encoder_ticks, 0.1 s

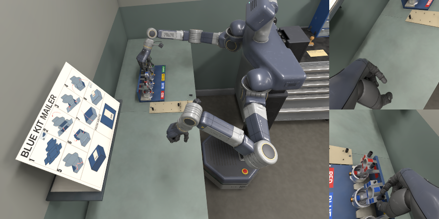R joints 39 78 -62 52 88 -76 -43, 646 -253 159, 0 0 -100, 64 77 0, 8, tips 14 30 125, 17 61 126, 7 45 67, -10 41 60, -22 40 54. L joints 78 87 -63 96 92 -96 -7, 419 372 241, -24 11 -96, -88 40 26, 12, tips 15 -27 124, 15 -65 125, 7 -43 74, -10 -40 66, -22 -39 60. Torso joints 590. Base. Camera 410 880 1074, 8 -64 -77, -100 -2 -9
2486,2936,1340,2641,3050,1186,1554,8,14,30,125,17,61,126,7,45,67,-10,41,60,-22,40,54,2938,3034,1333,3144,3099,959,1973,12,15,-27,124,15,-65,125,7,-43,74,-10,-40,66,-22,-39,60,590,0,0,2048

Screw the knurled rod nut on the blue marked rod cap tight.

2486,2936,1340,2641,3050,1186,1554,4,4,34,125,27,58,126,7,45,70,-10,41,62,-21,40,55,2938,3034,1334,3144,3099,959,1973,12,15,-27,124,15,-66,125,6,-43,74,-10,-40,66,-21,-39,60,590,0,0,2048
